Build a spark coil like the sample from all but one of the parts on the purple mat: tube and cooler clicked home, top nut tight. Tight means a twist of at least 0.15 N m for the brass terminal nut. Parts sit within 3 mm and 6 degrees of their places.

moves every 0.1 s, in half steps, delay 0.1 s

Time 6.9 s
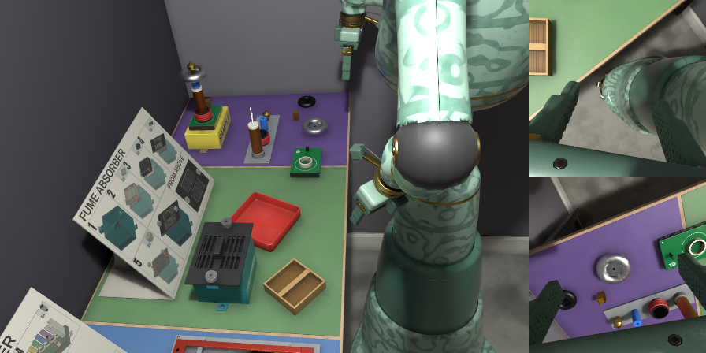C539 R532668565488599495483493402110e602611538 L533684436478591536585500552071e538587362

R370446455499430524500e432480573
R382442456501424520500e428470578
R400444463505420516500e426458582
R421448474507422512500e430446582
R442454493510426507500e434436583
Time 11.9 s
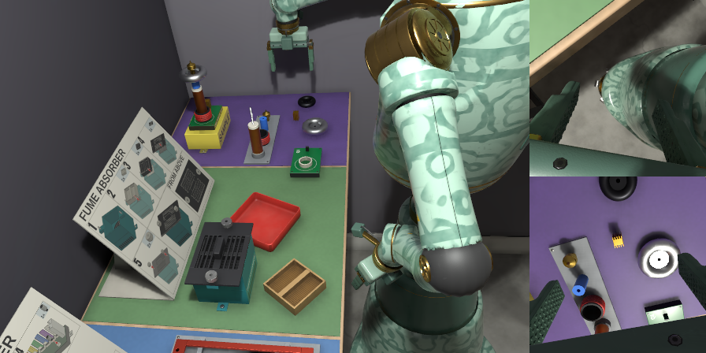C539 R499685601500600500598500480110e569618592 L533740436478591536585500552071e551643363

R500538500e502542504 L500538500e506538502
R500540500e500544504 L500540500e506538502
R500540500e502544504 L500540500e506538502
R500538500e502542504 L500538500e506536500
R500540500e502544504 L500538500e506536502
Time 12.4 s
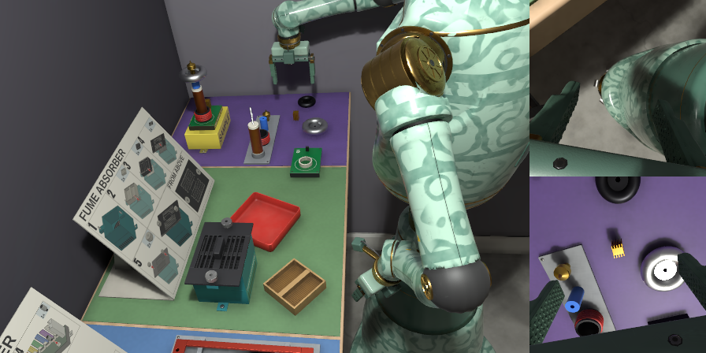C539 R499696601500600500598500480110e570630593 L533751436478591536585500552071e552653364

R500540500e502544504 L502540498e506536502
R500538498e502542506 L502538498e508536502
R500538498e502544506 L500540500e508538502
R502540500e502546506 L498540502e508538504
R502540500e502544506 L500538500e510536505
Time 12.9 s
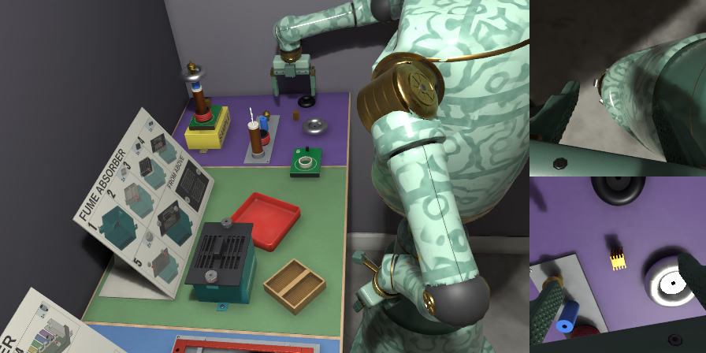C539 R499707601500600500598500480110e570642595 L533763436478591536585500552071e554664365

R500532500e502540508 L500532500e510532503
R500524500e501536510 L500526500e508528498
R500516500e502526506 L500518500e508520500
R500510500e502516502 L500512500e510510503
R500504500 Le510504505
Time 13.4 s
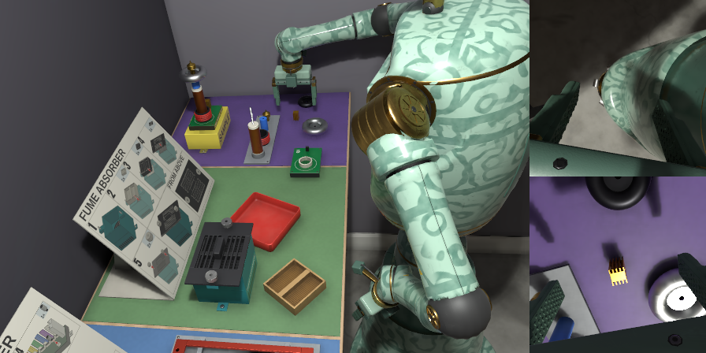C539 R499714601500600500598500480110e571650597 L533770436478591536585500552071e556670365

hold
R500500500
hold
hold
R498510492500500502460 L500500500
R497522486500500502460
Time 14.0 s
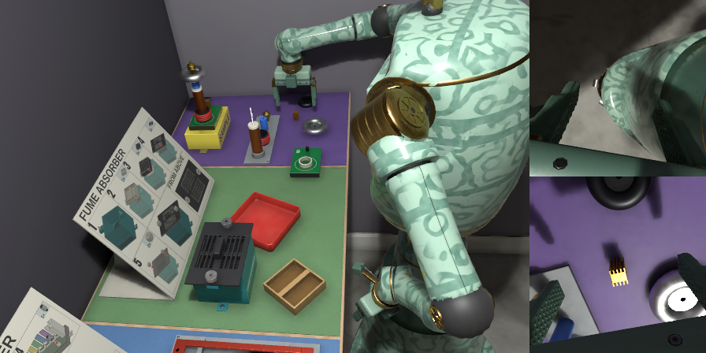C539 R499715601500600500598500480110e571651596 L533770436478591536585500552071e557670365

R495534486500500500460
R497540488500500500465
R498536492
R500526498
R500514500
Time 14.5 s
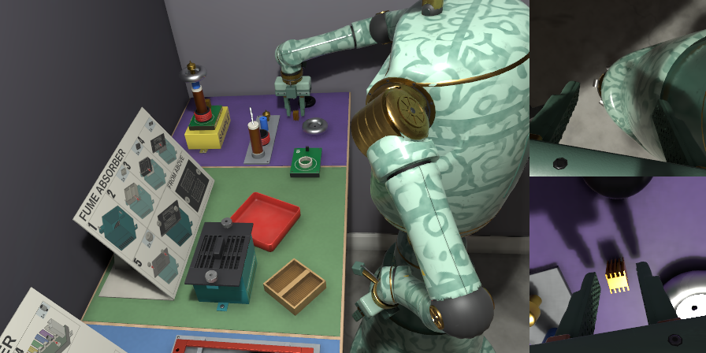C539 R498724598500600500598500480036e569655594 L533770436478591536585500552071e557670365

R500504500
hold
R500498500500500500464
hold
R500500500
hold
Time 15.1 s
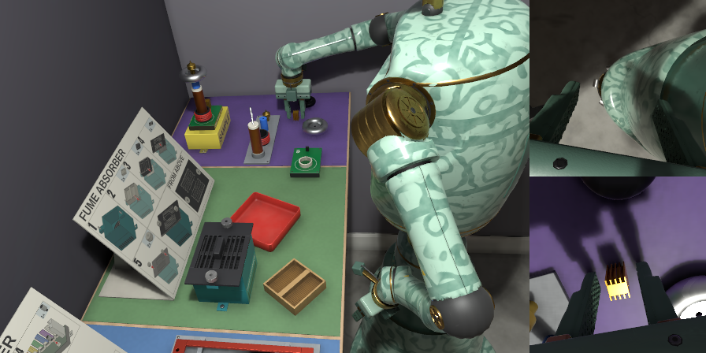C539 R498725598500600500598500480027e569655593 L533770436478591536585500552071e557670365

hold
hold
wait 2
R502482494
R503464484
R504450460500498500500
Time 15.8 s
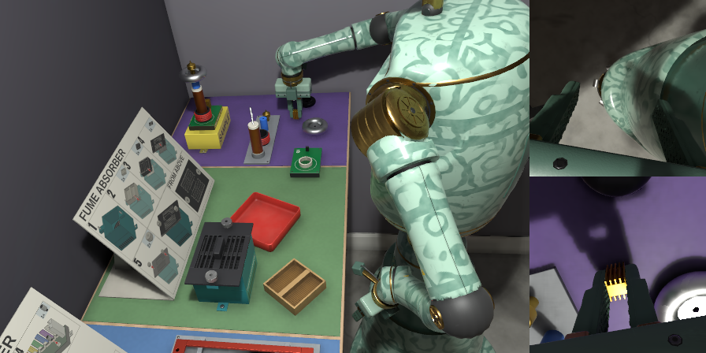C539 R498721596499600500598501480016e570654595 L533770436478591536585500552071e557670365

R507442436
R510444422498498498500
R511454414498496498500
R511470404
R511484396
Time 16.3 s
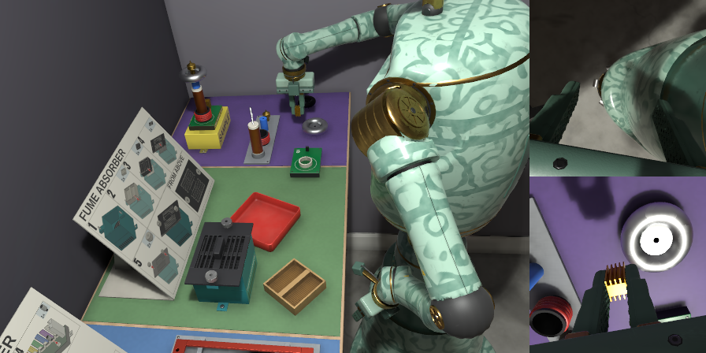C539 R501708575499600500598501482016e570650597 L533770436478591536585500552071e557670365

R512494392500498498500
R512498392500496500500
R511500398498496500500
R511502410
R507510442
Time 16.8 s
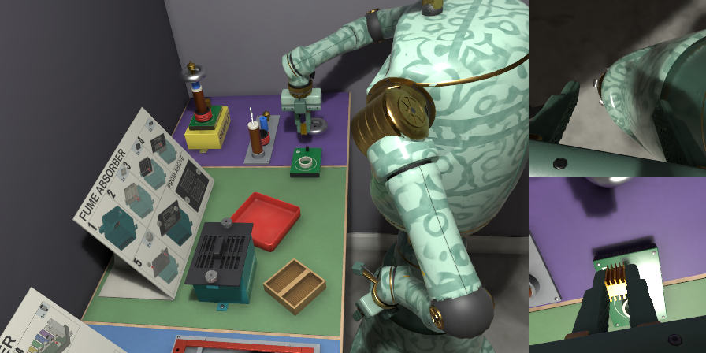C539 R504708547499600500599501484016e561652591 L533770436478591536585500552071e557670365

R503520474
hold
R500504500
hold
hold
hold
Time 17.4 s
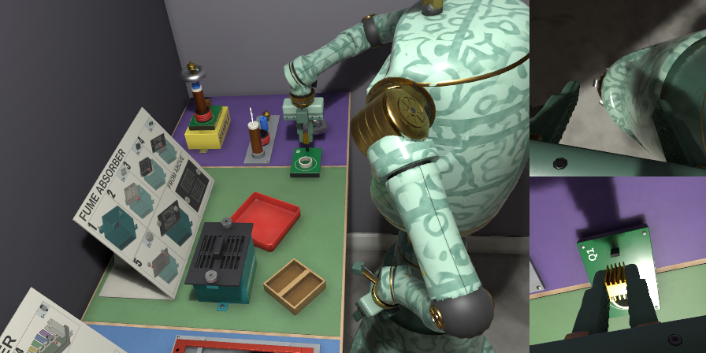C539 R504711544499600500599500485016e560654590 L533770436478591536585500552071e557670365

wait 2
R502512506
R501522512
R501522512500502500500
R502516508
R502512502
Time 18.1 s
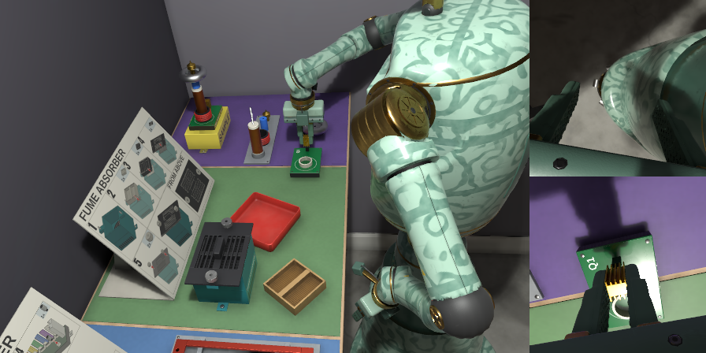C539 R504715546500600500599500484016e562656590 L533770436478591536585500552071e557670365

R500510500
R500510500
R500508500
R500504500
hold
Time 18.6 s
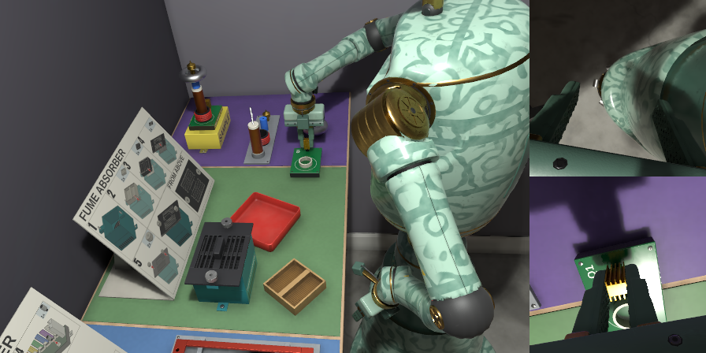C539 R504718546500600500599500484016e562657589 L533770436478591536585500552071e557670365

hold
R500506500
R500514500
R502516500
R502516500
